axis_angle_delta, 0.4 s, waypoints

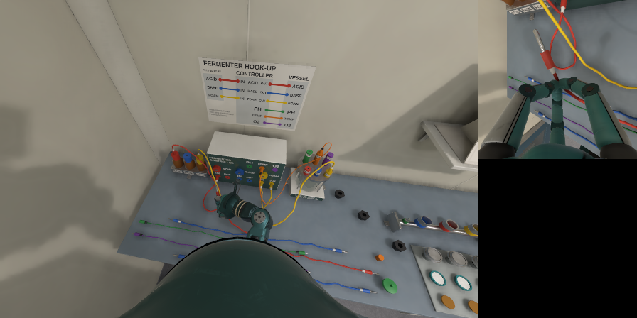R 426 78 140, 36 48 -80, -47 -65 -60, 0, tips 0 -5 152, 9 5 152, -7 4 153. Base. Camera 105 -1 875, 61 -1 -79, -1 -100 0

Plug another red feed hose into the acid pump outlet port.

position: 3.8 -0.4 -2.0; rotation: 0.50 -0.07 -0.86 17.3; gripper: 2.2; thumb: 0.0 2.0 -1.3; index: -2.7 -1.6 -2.0; middle: 2.6 -1.5 -2.2
base: 0.0 0.0 0.0
